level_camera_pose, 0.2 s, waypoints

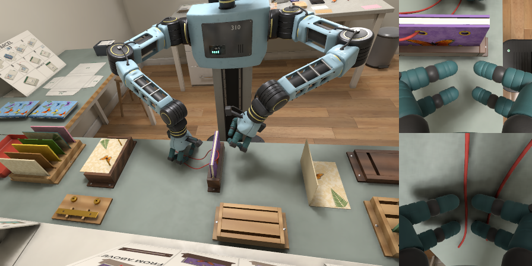R -141 651 566, 0 100 0, -51 0 -86, 12, tips 19 -14 108, 19 14 108, -19 14 108, -19 -14 108. L 41 558 535, -52 85 9, 17 0 99, 16, tips 19 16 109, 19 -16 109, -19 -16 109, -19 16 109. Base. Camera 643, -9 68 73, 99 13 0
R465663391500600500449500414012t500500500i500500500m500500500r500500500 L510640384448585509517500599016t500500500i500500500m500500500r500500500 B500500500

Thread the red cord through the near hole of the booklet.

R465664391500600501449500414014t500500501i500500502m500499502r500501501 L510640384448585508516500599016
